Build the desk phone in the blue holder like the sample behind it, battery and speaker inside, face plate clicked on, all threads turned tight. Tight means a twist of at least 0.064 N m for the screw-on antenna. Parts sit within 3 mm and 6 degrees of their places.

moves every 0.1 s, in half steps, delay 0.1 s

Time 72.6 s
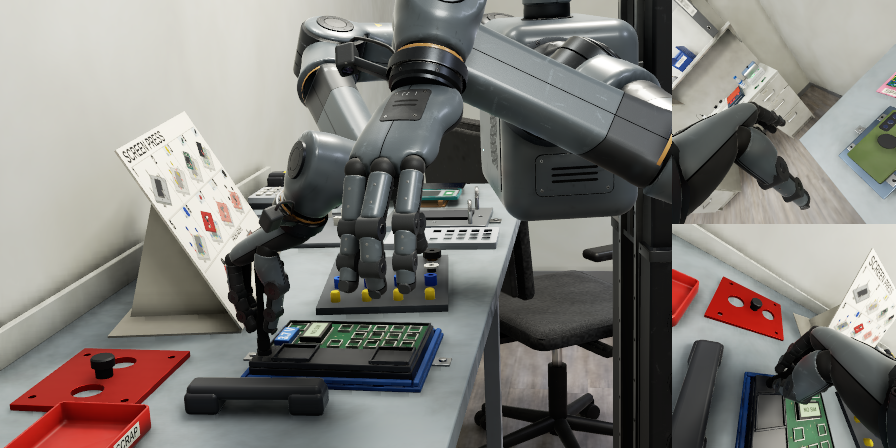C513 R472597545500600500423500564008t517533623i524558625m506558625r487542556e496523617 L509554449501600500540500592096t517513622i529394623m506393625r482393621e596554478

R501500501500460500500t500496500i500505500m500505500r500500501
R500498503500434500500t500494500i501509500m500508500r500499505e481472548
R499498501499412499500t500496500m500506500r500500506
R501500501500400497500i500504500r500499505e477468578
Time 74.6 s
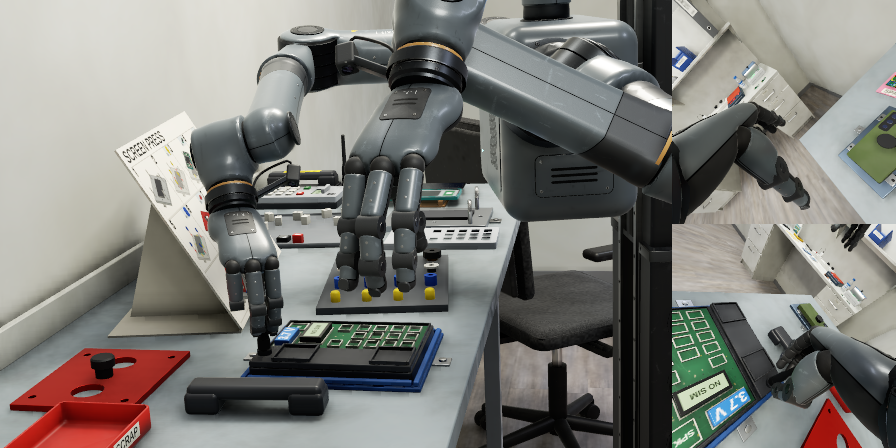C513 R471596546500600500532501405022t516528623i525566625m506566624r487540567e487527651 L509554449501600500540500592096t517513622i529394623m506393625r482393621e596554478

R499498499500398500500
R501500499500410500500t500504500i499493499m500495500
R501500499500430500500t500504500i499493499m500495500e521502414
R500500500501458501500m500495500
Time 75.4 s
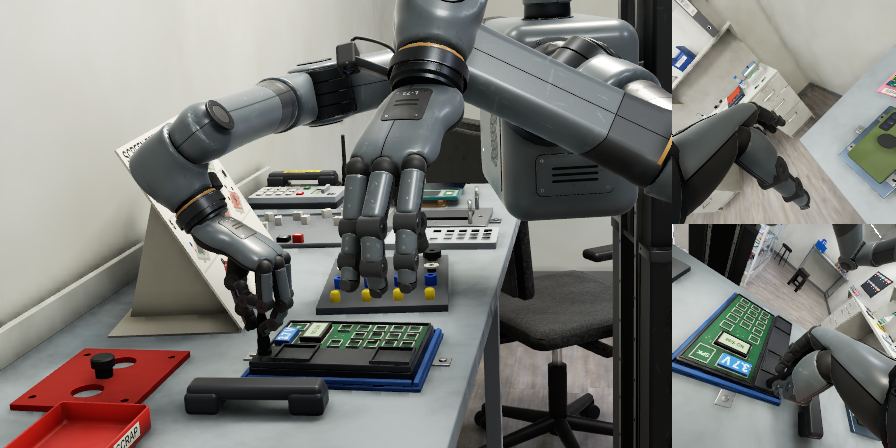C513 R472596546500600500591500458009t516531623i524558625m506556625r487540567e491538628 L509554449501600500540500592096t517513622i529394623m506393625r482393621e597554478

Rt501511497i500494498m500497497r500500497
Rt501509498
Rt501509498m500496498r500500497
Rt501510497i499494498m500495498r500500497
R499500501t501511497i499493498r500500497
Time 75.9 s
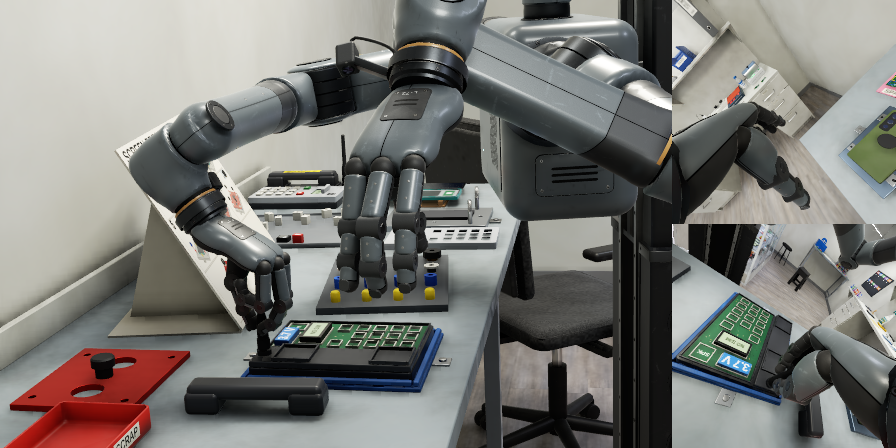C513 R471597546500600500591500458006t517534623i524557624m506555624r487540564e491538628 L509554449501600500540500592096t517513622i529394623m506393625r482393621e597554478

Rr500500497
Rr500500497
hold
Rr500501497
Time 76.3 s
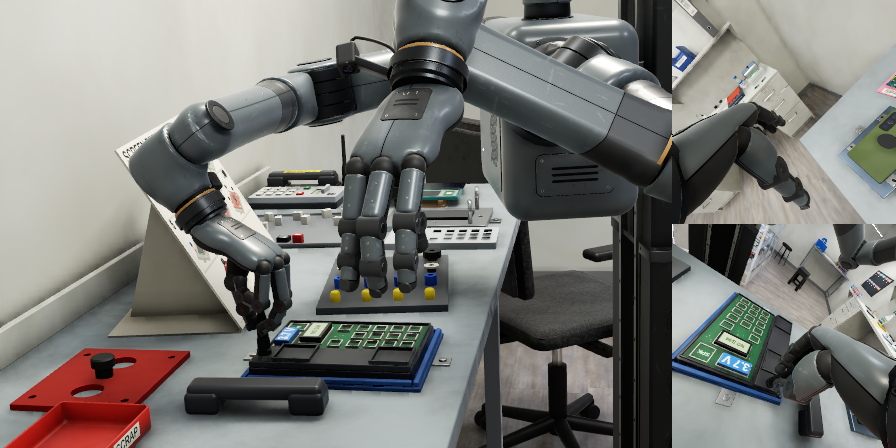C513 R471597546500600500591500458005t516534623i524557625m506555624r487540560e491538628 L509554449501600500540500592096t517513622i529394623m506393625r482393621e596554478

R499500501500506500500
R499500501500524500500
R499500501500546500500r500501499
R500500500500572500500t502512496i499492497e481490582
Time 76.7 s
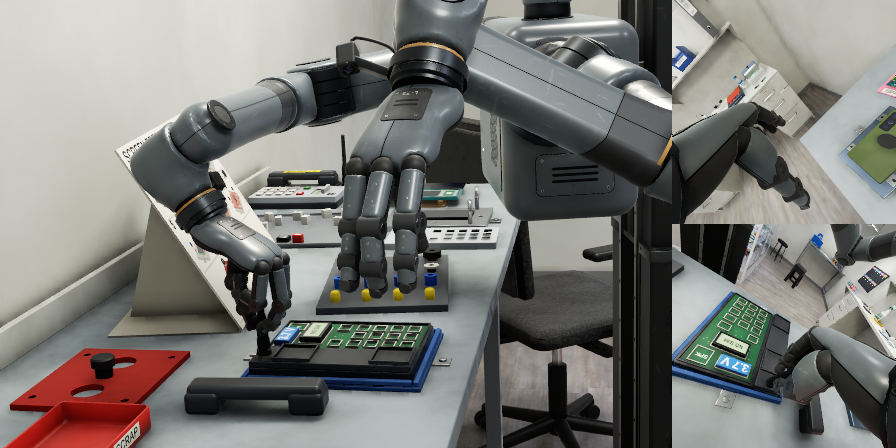C513 R471597546500600500587500451005t516534623i524557625m506555624r487541557e490538631 L509554449501600500540500592096t517513622i529394623m506393625r482393621e597554478

R500500500499592501500t502514496i499491497m500494497r500501499
R500500500499598501500t502515495i499490496m500493497r500501499e488454592
R500500500500596500500t502516494e496426564
R500500500500582500500i499489496e503412534
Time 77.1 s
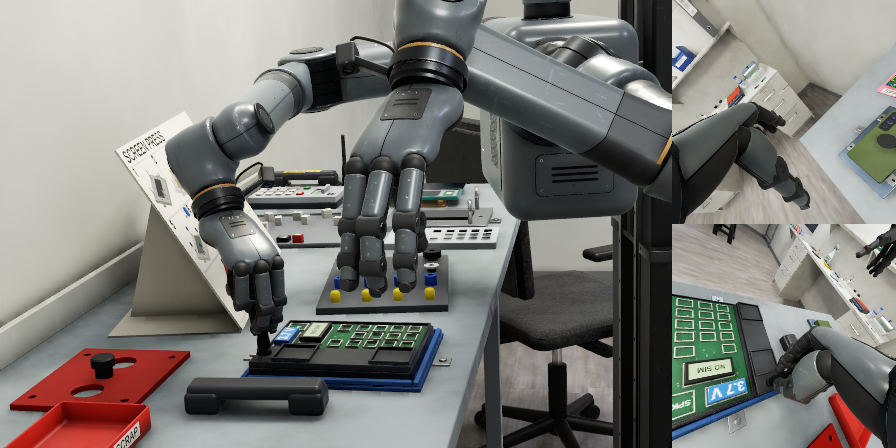C513 R471596546499600501543501410004t516535623i524557625m506555624r486542556e487533648 L509554449501600500540500592096t517513622i529394623m506393625r482393621e596554478

R500500500499568501500
R500500500499562501500e513418493
R500500503500560500500
R501500501500560500500
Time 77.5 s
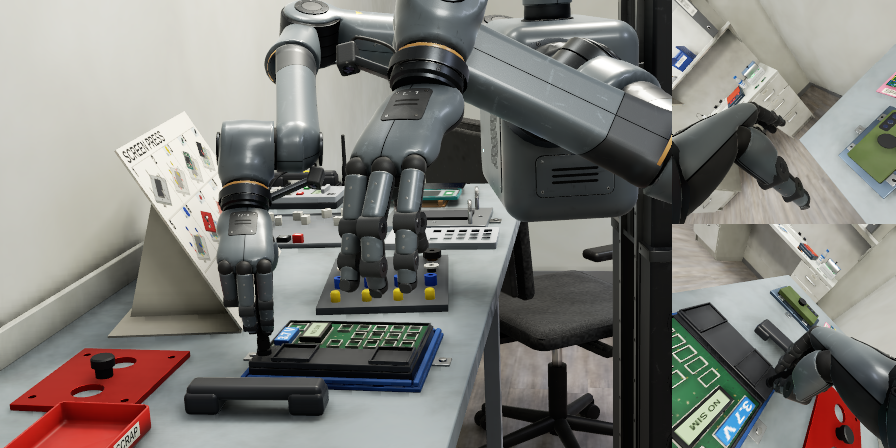C513 R471596545500600501491501400004t516535623i524556625m506554624r486543556e488516651 L509554449501600500540500592096t517513622i529394623m506393625r482393621e596554478

R501500501500562500500
R501500501499568501500
R500500500499584501500
R500500500500598500500e497526460
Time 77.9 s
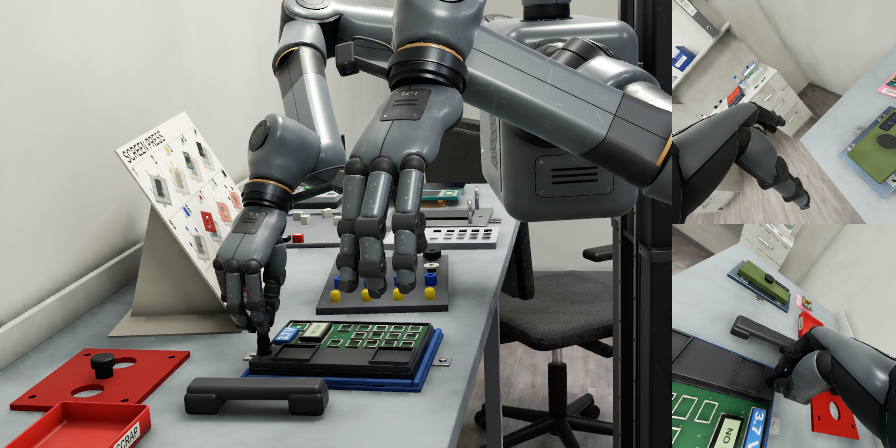C513 R472596545500600501448501414004t516535623i524557625m506554624r486543556e488516651 L509554449501600500540500592096t517513622i529394623m506393625r482393621e596554478

R501500499500602500500
R501500499501602501500e506514425
R500500500501604501500
R500500500501604501500e519518409
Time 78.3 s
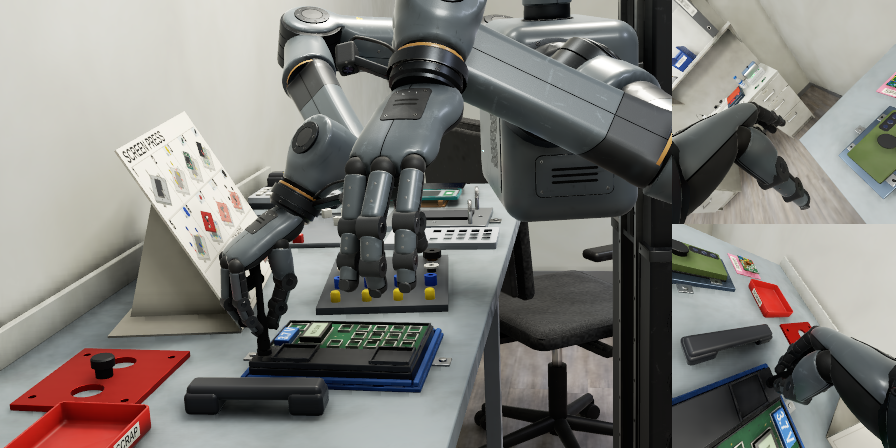C513 R472597545501600499404500470004t516535623i524556625m506554624r486543556e488521641 L509554449501600500540500592096t517513622i529394623m506393625r482393621e596554478

R500500500501604501500
R501500499503596500500t502511497i499493498m500496498
R501500501503578500500t501503500i500499500m500499500e526516436
R501500501501554499500t500499500i500501500m500501500e524492450
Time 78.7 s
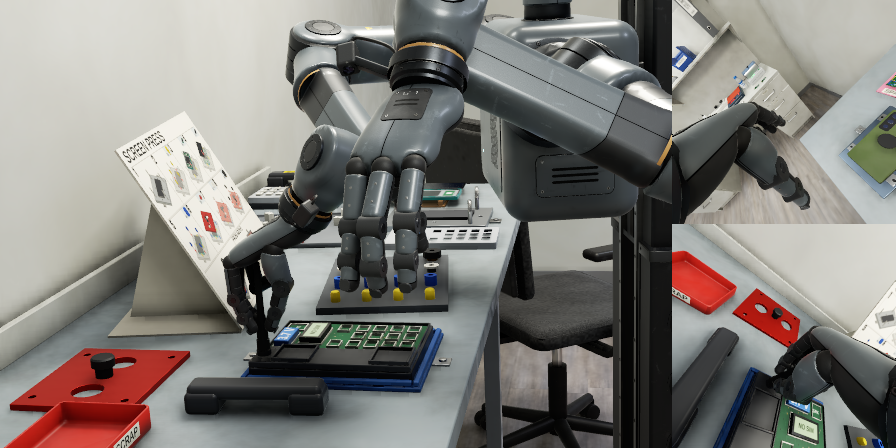C513 R471597545500600499410500543004t516534623i524556625m506554624r486543556e493526623 L509554449501600500540500592096t517513622i529394623m506393625r482393621e596554478

R501500501501528499500t500499500i500502500m500502500
R503500500501502499500t500499500i500502500m500502500
R501500501501476499500t500498500i500503500m500502500
R501500501500452500500t500494500i501508500m500510500r500499503
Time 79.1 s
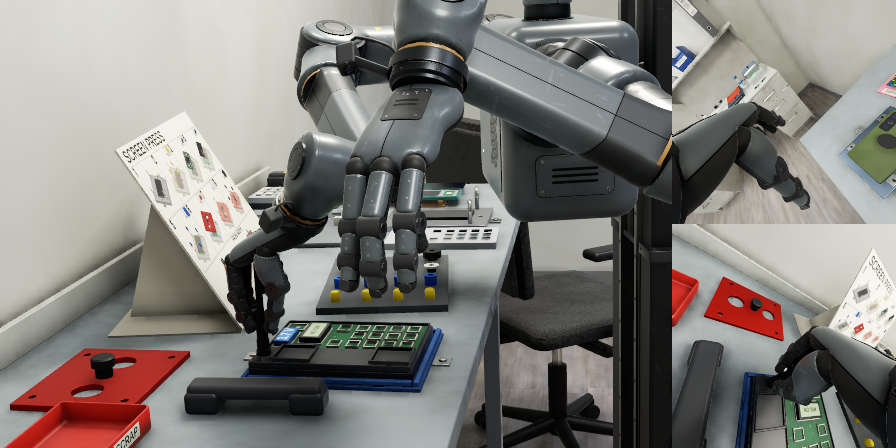C513 R472597545500600500422500563009t516532623i525559625m506556625r486543556e496525617 L509554449501600500540500592096t517513622i529394623m506393625r482393621e596554478

R501500501499426499500t501495500i501508499m500511499r500498506
R501500501500406497500t501497500i501505500m500508500r500497507
R500500503500398497500r500499506
R500500503499400499500r500500505
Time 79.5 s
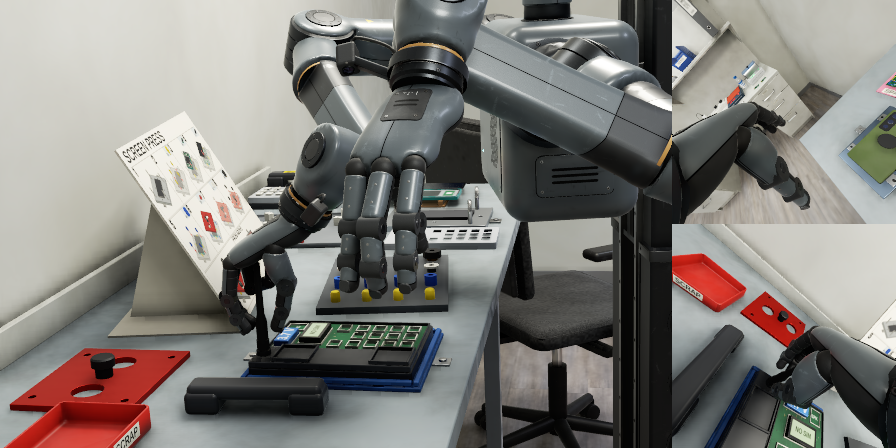C513 R472597545500600500401500517022t516527623i525566624m506566624r487540561e491521628 L509554449501600500540500592096t517513622i529394623m506393625r482393621e596554478

R501500501499398499500m500499500e487484582
R501500501499398499500
R500500503499398499500r500500501
R500500503499402499500e502478547
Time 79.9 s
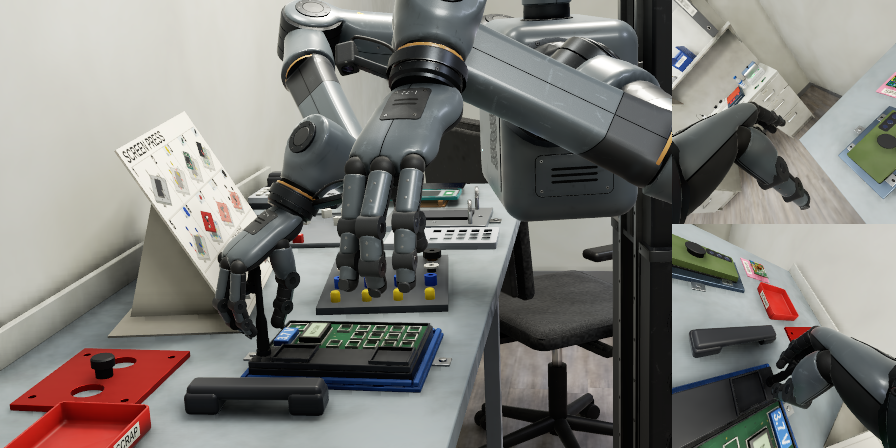C513 R472597545500600501416500445023t517527623i525566625m506566625r487540566e488518645 L509554449501600500540500592096t517513622i529394623m506393625r482393621e596554478

R499498501500418497500
R497498500500432497500
R497500500499440499500
R497498500499444499500e504484487
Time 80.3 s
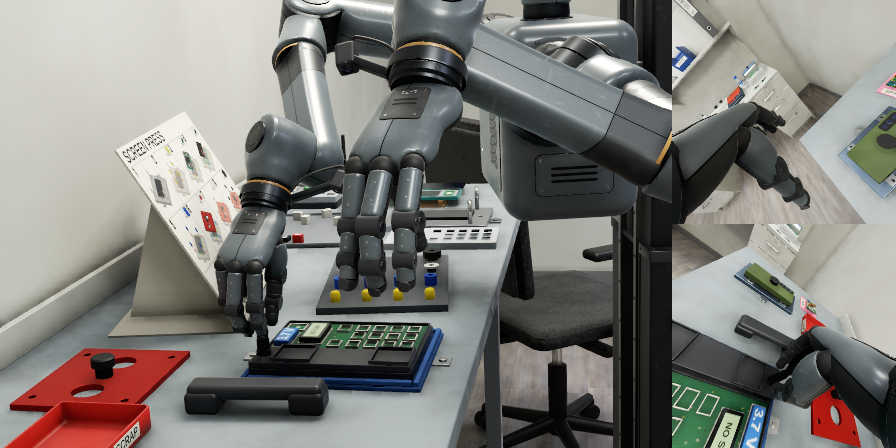C513 R472597546500600501464501407022t517527623i525566625m506566624r487540567e489512650 L509554449501600500540500592096t517513622i529394623m506393625r482393621e596554478

R499498499500446500500e492536506
R501500499500446500500e483582523
R500502503500444500500e485606521
R499500501500430500500e493616496 Le500502500
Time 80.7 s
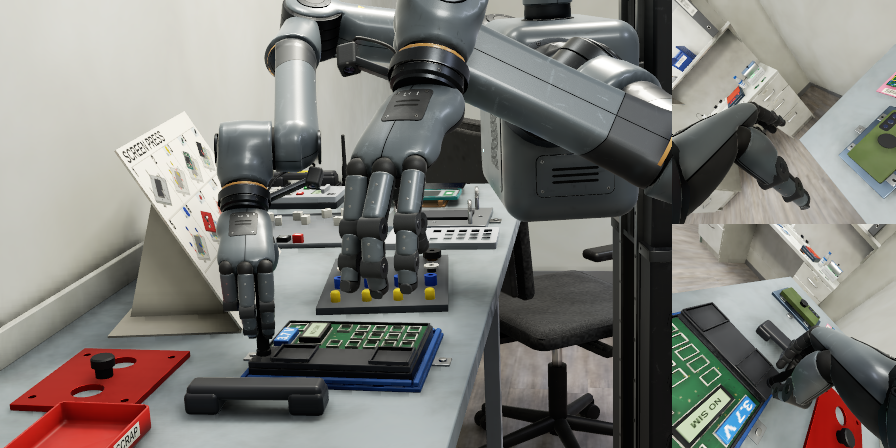C513 R472596545500600501504501400022t517527623i525566625m506566624r487540567e488518651 L509554449501600500540500592096t517513622i529394623m506393625r482393621e596554478

R499500501501412499500t500501500i500497500m500498500
R500500500501402499500t500504500i499494500m500495500
R500500497499400499500
R501500499499412499500t500504500i499493499m500495500
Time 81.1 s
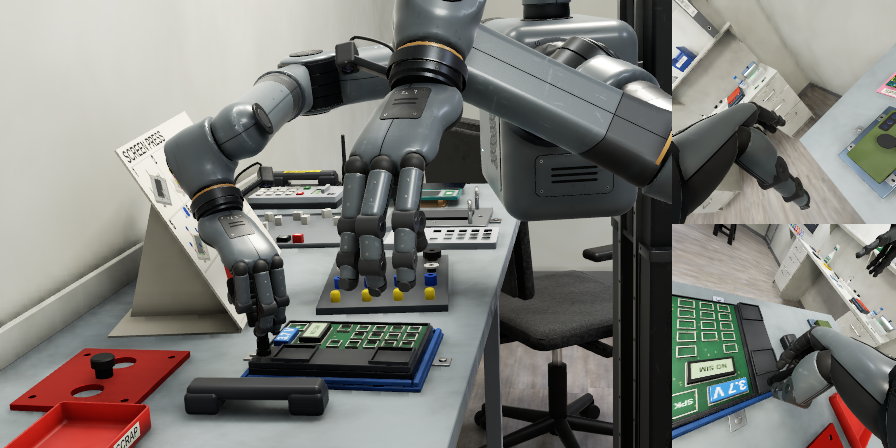C513 R471597546500600501559501419019t517528623i525564625m506564625r487540567e487537644 L509553449501600500540500592096t517513622i529394623m506393625r482393621e596554478

R500500500500434500500t500503500i499493499m500495500
R499500501501462501500t500503500m500495500
Rt500504500m500495500
Rt500499500i500501500m500495500
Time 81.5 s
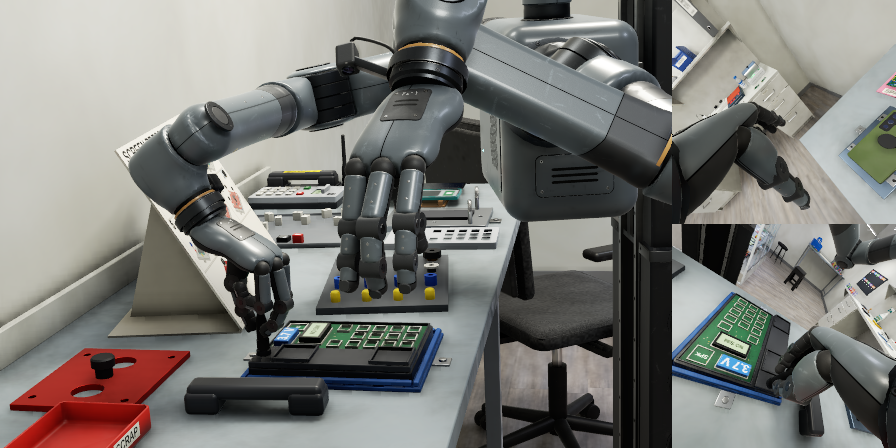C513 R472597546501600499590499457009t517532623i524557625m506558625r487540567e491540628 L509554449501600500540500592096t517513622i529394623m506393625r482393621e596554478

R499500501t500504499i500497499m500498499
Rt501510497i500494498m500496497r500500497
Rt501513496i499493497m500495496
Rr500500497
